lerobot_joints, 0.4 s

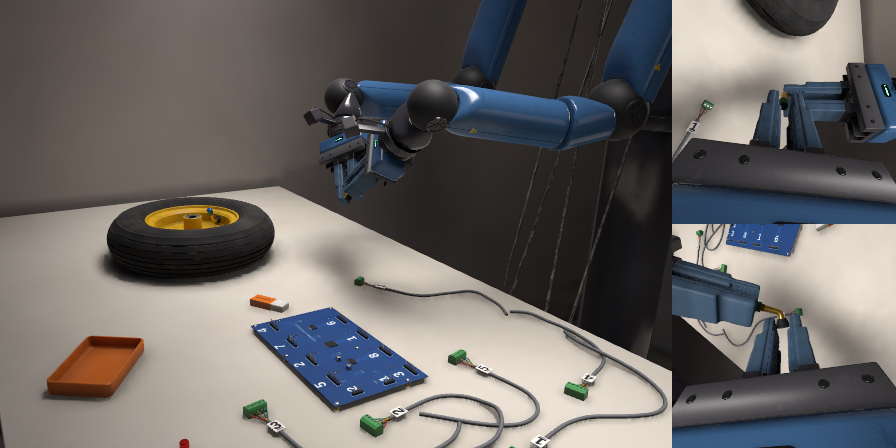R joints -4 11 84 43 -78 147, 551 -32 947, 21 68 -70, 62 -65 -44, 14. L joints -7 12 86 43 -78 168, 559 7 975, 22 -70 -68, -38 -70 60, 13. Torso joints 800. Base. Camera 992 959 1222, -37 -88 -29, -92 38 2
{"right_j1.pos": -4.3, "right_j2.pos": 11.0, "right_j3.pos": 83.7, "right_j4.pos": 42.5, "right_j5.pos": -78.3, "right_j6.pos": 146.8, "right_grip.pos": 15, "left_j1.pos": -6.9, "left_j2.pos": 12.3, "left_j3.pos": 85.9, "left_j4.pos": 43.2, "left_j5.pos": -78.2, "left_j6.pos": 168.0, "left_grip.pos": 14, "t1.pos": 800.3, "forward.pos": 0.0, "left.pos": 0.0, "turn_left.pos": 0.0}

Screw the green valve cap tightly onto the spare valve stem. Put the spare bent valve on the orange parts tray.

{"right_j1.pos": -4.3, "right_j2.pos": 11.0, "right_j3.pos": 83.7, "right_j4.pos": 42.5, "right_j5.pos": -78.3, "right_j6.pos": 146.8, "right_grip.pos": 0, "left_j1.pos": -6.9, "left_j2.pos": 12.3, "left_j3.pos": 85.7, "left_j4.pos": 43.3, "left_j5.pos": -78.2, "left_j6.pos": 167.9, "left_grip.pos": 8, "t1.pos": 800.3, "forward.pos": -0.1, "left.pos": 0.1, "turn_left.pos": 0.0}
